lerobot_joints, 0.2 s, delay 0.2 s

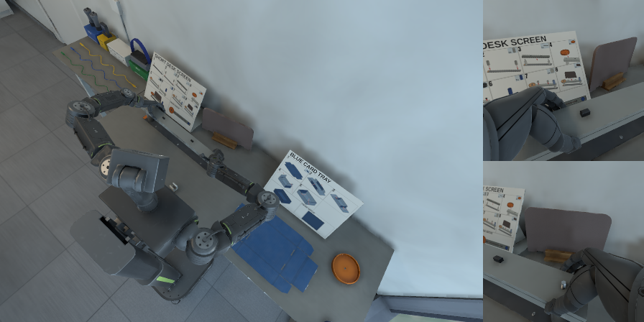R joints 75 20 -102 110 22 -57 125, 468 110 134, 0 58 -81, 100 1 0, 50, tips 12 3 105, 17 65 105, 3 65 105, -11 66 102, -23 73 92. L joints -64 96 32 74 164 -43 -44, 464 500 137, 0 -57 -82, -100 0 0, 51, tips 13 -7 104, 18 -70 105, 3 -70 106, -10 -71 102, -23 -77 91. Torso joints 710. Base. Camera -2 -312 1251, 43 22 -87, 62 -77 12
{"right_j1.pos": 75.0, "right_j2.pos": 20.2, "right_j3.pos": -102.2, "right_j4.pos": 110.0, "right_j5.pos": 22.0, "right_j6.pos": -56.7, "right_j7.pos": 124.7, "right_grip.pos": 62, "right_thumb_x.pos": 12.5, "right_thumb_y.pos": 2.6, "right_thumb_z.pos": 105.0, "right_index_x.pos": 17.4, "right_index_y.pos": 65.4, "right_index_z.pos": 105.2, "right_middle_x.pos": 3.4, "right_middle_y.pos": 65.3, "right_middle_z.pos": 104.6, "right_ring_x.pos": -10.6, "right_ring_y.pos": 65.8, "right_ring_z.pos": 102.1, "right_little_x.pos": -23.1, "right_little_y.pos": 73.1, "right_little_z.pos": 92.2, "left_j1.pos": -64.5, "left_j2.pos": 96.1, "left_j3.pos": 32.0, "left_j4.pos": 73.7, "left_j5.pos": 163.9, "left_j6.pos": -42.7, "left_j7.pos": -44.0, "left_grip.pos": 63, "left_thumb_x.pos": 13.1, "left_thumb_y.pos": -6.7, "left_thumb_z.pos": 104.4, "left_index_x.pos": 17.8, "left_index_y.pos": -69.9, "left_index_z.pos": 105.4, "left_middle_x.pos": 3.3, "left_middle_y.pos": -70.4, "left_middle_z.pos": 105.7, "left_ring_x.pos": -10.4, "left_ring_y.pos": -70.8, "left_ring_z.pos": 102.3, "left_little_x.pos": -23.0, "left_little_y.pos": -76.8, "left_little_z.pos": 91.0, "t1.pos": 710.4, "forward.pos": 0.0, "left.pos": 0.0, "turn_left.pos": 0.0}

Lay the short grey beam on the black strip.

{"right_j1.pos": 79.0, "right_j2.pos": 20.8, "right_j3.pos": -101.1, "right_j4.pos": 112.8, "right_j5.pos": 26.3, "right_j6.pos": -58.5, "right_j7.pos": 124.4, "right_grip.pos": 44, "right_thumb_x.pos": 13.2, "right_thumb_y.pos": 23.4, "right_thumb_z.pos": 104.0, "right_index_x.pos": 17.4, "right_index_y.pos": 57.3, "right_index_z.pos": 103.9, "right_middle_x.pos": 3.5, "right_middle_y.pos": 56.7, "right_middle_z.pos": 101.9, "right_ring_x.pos": -10.6, "right_ring_y.pos": 63.1, "right_ring_z.pos": 101.9, "right_little_x.pos": -23.5, "right_little_y.pos": 72.6, "right_little_z.pos": 91.5, "left_j1.pos": -58.7, "left_j2.pos": 91.6, "left_j3.pos": 35.6, "left_j4.pos": 76.4, "left_j5.pos": 150.3, "left_j6.pos": -45.7, "left_j7.pos": -32.8, "left_grip.pos": 45, "left_thumb_x.pos": 15.1, "left_thumb_y.pos": -28.8, "left_thumb_z.pos": 101.4, "left_index_x.pos": 17.8, "left_index_y.pos": -58.3, "left_index_z.pos": 104.0, "left_middle_x.pos": 3.3, "left_middle_y.pos": -62.0, "left_middle_z.pos": 104.3, "left_ring_x.pos": -10.8, "left_ring_y.pos": -66.7, "left_ring_z.pos": 102.3, "left_little_x.pos": -22.9, "left_little_y.pos": -73.2, "left_little_z.pos": 91.4, "t1.pos": 682.1, "forward.pos": 0.0, "left.pos": 0.0, "turn_left.pos": 0.0}
